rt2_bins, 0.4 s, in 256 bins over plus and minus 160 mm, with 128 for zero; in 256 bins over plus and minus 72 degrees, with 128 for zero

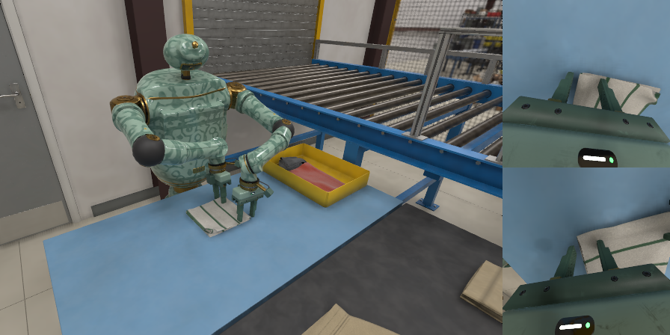R 348 -14 15, 11 0 -99, 99 0 11, 40. L 502 0 15, 1 -8 -100, 1 -100 8, 47. Base. Camera 1167 -523 655, -69 56 -46, 62 78 3

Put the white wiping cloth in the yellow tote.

0 128 127 131 128 128 128 184 128 127 130 127 129 128 177 128 128 128
